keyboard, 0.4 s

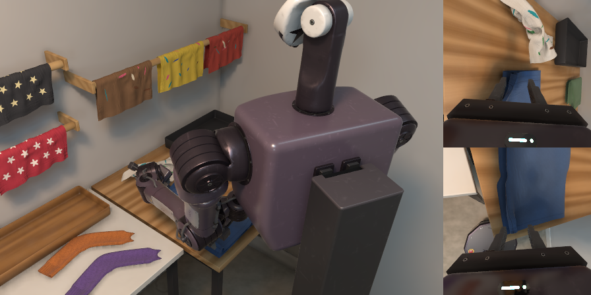R 16 963 950, 11 92 37, 64 -35 68, 45. L -191 959 1202, 9 76 64, 56 -57 60, 46. Base. Camera 1822, 1 54 84, 100 -3 0

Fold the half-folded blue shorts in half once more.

R> a6 r9 s8 k3 j3 z3 L> a9 r11 s13 k2 j2
